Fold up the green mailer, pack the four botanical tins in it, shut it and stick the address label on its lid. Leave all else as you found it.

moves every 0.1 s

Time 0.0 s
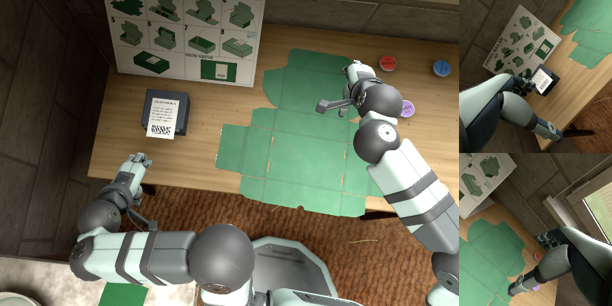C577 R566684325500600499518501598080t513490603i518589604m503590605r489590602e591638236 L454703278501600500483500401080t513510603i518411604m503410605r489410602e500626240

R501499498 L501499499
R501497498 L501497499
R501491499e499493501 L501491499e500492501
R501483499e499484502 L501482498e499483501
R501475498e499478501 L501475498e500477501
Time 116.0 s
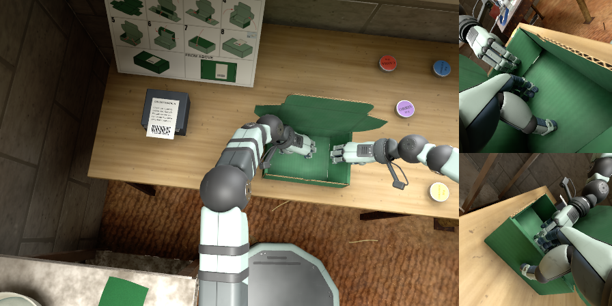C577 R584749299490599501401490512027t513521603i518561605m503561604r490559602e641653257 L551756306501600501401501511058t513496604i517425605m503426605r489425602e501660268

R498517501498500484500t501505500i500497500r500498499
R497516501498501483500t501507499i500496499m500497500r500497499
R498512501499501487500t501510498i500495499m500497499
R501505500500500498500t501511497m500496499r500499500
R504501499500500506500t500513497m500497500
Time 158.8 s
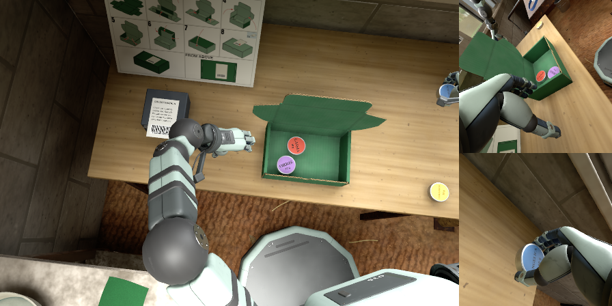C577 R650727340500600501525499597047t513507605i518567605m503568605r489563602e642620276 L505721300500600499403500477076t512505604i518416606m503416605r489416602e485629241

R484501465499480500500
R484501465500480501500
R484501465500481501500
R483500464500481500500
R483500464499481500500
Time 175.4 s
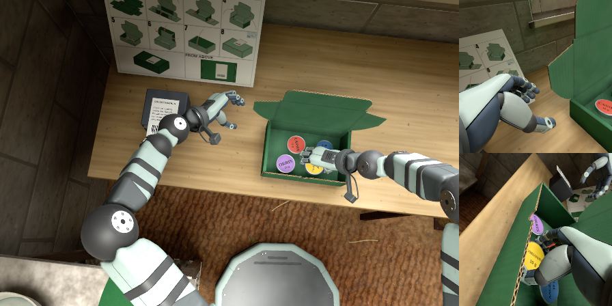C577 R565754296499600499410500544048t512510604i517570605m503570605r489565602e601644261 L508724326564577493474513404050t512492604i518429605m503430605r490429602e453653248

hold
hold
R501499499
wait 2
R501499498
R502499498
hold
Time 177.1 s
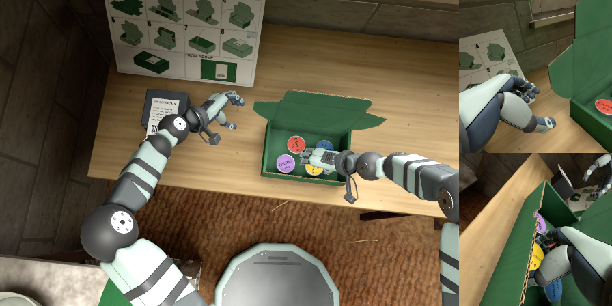C577 R565755296499600499410500544052t512507604i518572605m503572605r489566602e601645261 L508724326564577493474513404050t512492604i518429605m503430605r490429602e453653248

Rt500492500i500507500m500507500r500511500
Rt500494500i500505500r500510500
Rt500497500i500501500m500502500
hold
Rt500501500
R501501499
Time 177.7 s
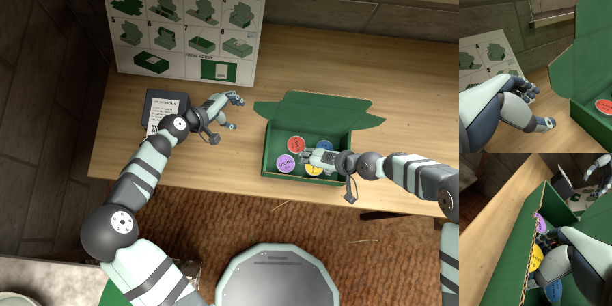C577 R565755296499600499410500544064t512501604i518578605m503578605r489578602e601645261 L508724326564577493474513404050t512492604i518429605m503430605r490429602e453653248

R501505499
R501508499 L509500500
R501511499 L525502502500502500500
R502513499 L529504497501503500500
Rt501502501m500502501 L518504487502504499500
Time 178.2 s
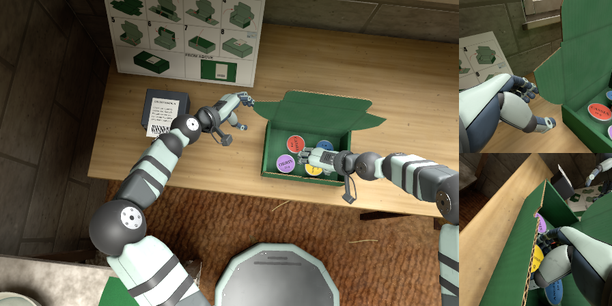C577 R564756296499600500410499544065t512499604i518577605m503576604r489578602e601646262 L516725324564577492471514405050t512492604i518429605m503430605r490429602e457653251

Rt501503501 L505504479504507497500
Rt501504501m500503501 L501504475508510495500
L505504475510513493500
Rt501505501m500505502 L511504477511513493500
L518503481512513493500i501503500
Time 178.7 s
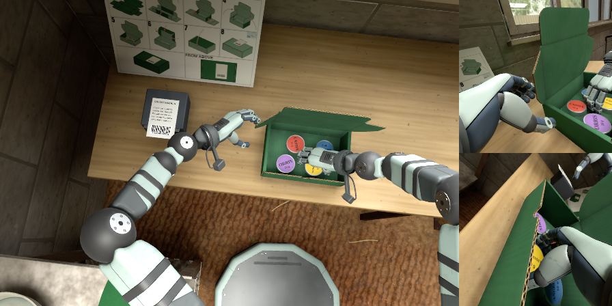C577 R564756297499600500410499544065t513498604i518577605m504575605r489578602e601646262 L519727313569572492456532416050t512492604i517428605m503430605r490429602e451658248

Rt500506501i499501500m500506502 L523503486512513492500
Rt500507501 L526503492512514492500
Rm499507502 L528504498512513493500
R503513497t500507500 L529503505512512494500
Rt500508500m499507501 L529503512511511496500i501500500
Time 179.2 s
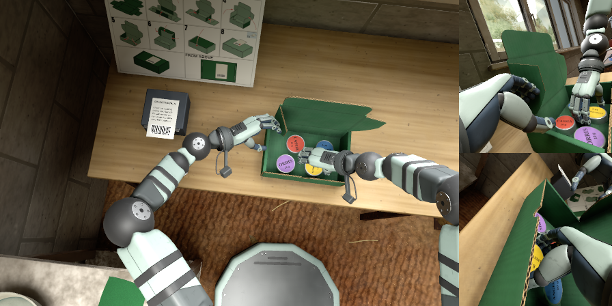C577 R565755296499600500410499544065t513499604i517578605m504576605r489578602e601646262 L532728311576565490445555437048t512492604i518431605m503431605r490429602e457670254

Rm499508501 L526502517508508498500i501499500
L522501519i500499500m500498501
Rt500508501 L516500520501501500500r500498500
Rt500508501 L511499519r499497500
Rm499507502 L506500514r499496500
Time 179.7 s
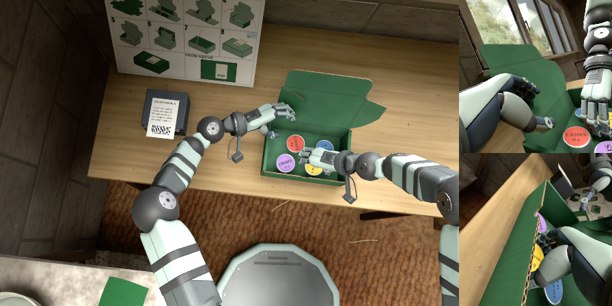C577 R565755296499600500410499544064t513500604i517578605m503577605r489578602e601646262 L540729319576564489442559443050t512492604i518430605m503429606r490432602e467678260

Rt500508501 L503500508r499495500
L496500496
L487500480r499494500
Rm499508501 L478500474497497501500e472481485
L475499478493493502500e470479482
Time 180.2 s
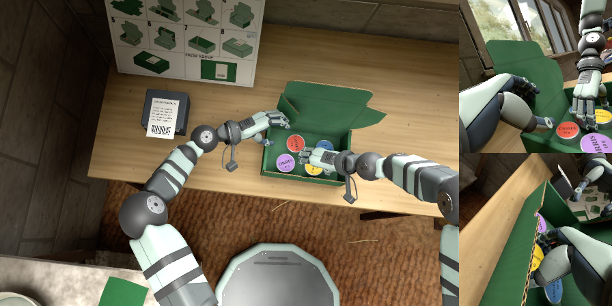C577 R565755296499600500410499544064t513501604i517578605m503578605r489578602e601646262 L534729312576564490444557440050t512492604i518430605m503429606r490427602e462674258

L475498486490491503500r499499500
Rt500508501 L477497493489490505500r499501500
Rm500507501 L478497498488490506500r500502500
L478497503489490506500r501503500
L480488501492491506500m500501500
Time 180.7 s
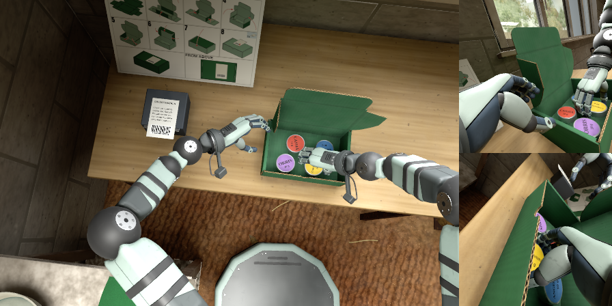C577 R565755296499600500410499544064t513501605i517578605m503578605r489578602e601646262 L522727310572569491452540422050t512492604i518430605m503429606r489428602e452663250

L483472493496492506500
L491460489500492508500t500499500r500501500
L499459493501491511500
L507461502502489514500i500501500m500501500r500501500
Rm500508501 L513464510502488515500t500499500r500501500
